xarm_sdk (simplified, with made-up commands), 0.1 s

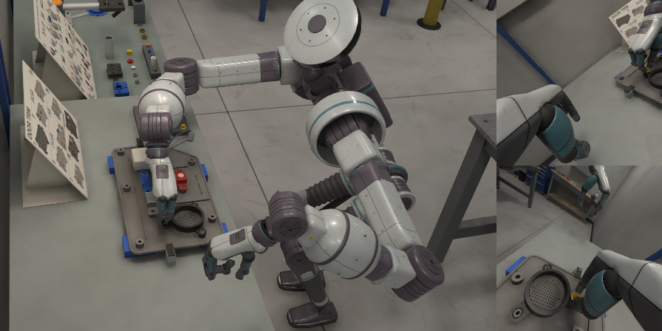R 648 347 96, 0 0 -100, -3 100 0, 2, tips 22 42 153, 24 73 155, 9 55 82. L 518 665 194, 1 -1 -100, -100 2 -1, 29, tips 22 -24 153, 22 -93 155, 9 -54 92. Base. Camera 717 1616 1348, -17 -75 -64, -98 14 10
right.set_servo_cartesian([648.0, 347.4, 95.9, -180.0, 0.0, -178.0])
right.set_gripper_position(11)
right.move_thumb(21.9, 42.0, 153.0)
right.move_index(24.0, 73.2, 154.9)
right.move_middle(8.6, 54.8, 82.2)
left.set_servo_cartesian([518.2, 664.8, 194.1, -179.4, -0.6, -91.4])
left.set_gripper_position(207)
left.move_thumb(21.6, -24.0, 153.1)
left.move_index(21.6, -92.5, 154.8)
left.move_middle(8.8, -54.2, 92.4)
base.move(0.0, 0.0, 0.0)

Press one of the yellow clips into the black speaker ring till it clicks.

right.set_servo_cartesian([648.1, 347.2, 96.0, -180.0, 0.0, -178.1])
right.set_gripper_position(0)
right.move_thumb(22.6, 45.5, 152.0)
right.move_index(24.4, 69.3, 153.9)
right.move_middle(8.6, 54.1, 84.5)
left.set_servo_cartesian([518.4, 664.8, 193.8, -179.4, -0.7, -91.4])
left.move_thumb(21.3, -23.7, 153.1)
left.move_index(21.6, -92.1, 154.1)
left.move_middle(8.8, -54.3, 92.6)
base.move(0.2, 0.1, 0.0)
